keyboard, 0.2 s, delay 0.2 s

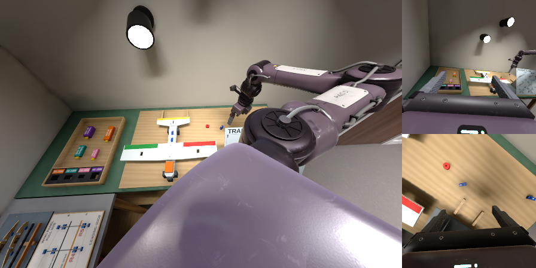R 200 565 512, -8 99 9, 73 0 68, 109. L -555 324 -154, 14 7 99, 99 -10 -14, 110. Base. Head -53 55. Camera 727, 0 82 57, 100 0 0

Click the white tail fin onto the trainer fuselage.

R> d45 s1 k1 e6 l1
